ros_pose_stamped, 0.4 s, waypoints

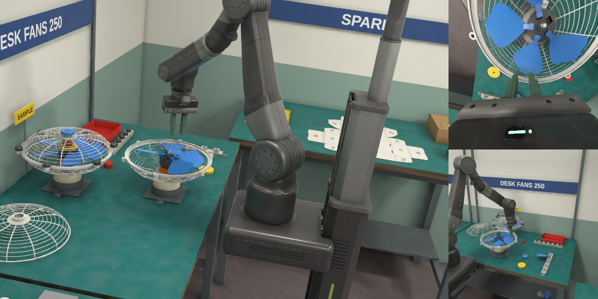R 408 -278 187, 3 -5 -100, 89 46 0, 22. Base. Camera 60 1419 865, 10 -92 -39, -98 -15 12
pose: {position: {x: 0.4077, y: -0.2776, z: 0.1872}, orientation: {x: 0.520, y: 0.854, z: -0.013, w: 0.023}}
gripper: {position: 0.0217}
base: {forward: 0.0000, left: 0.0000, turn_left: 0.000}

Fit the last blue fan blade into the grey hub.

pose: {position: {x: 0.4321, y: -0.4191, z: 0.1335}, orientation: {x: 0.621, y: 0.783, z: -0.020, w: 0.023}}
base: {forward: -0.0003, left: 0.0001, turn_left: 0.000}
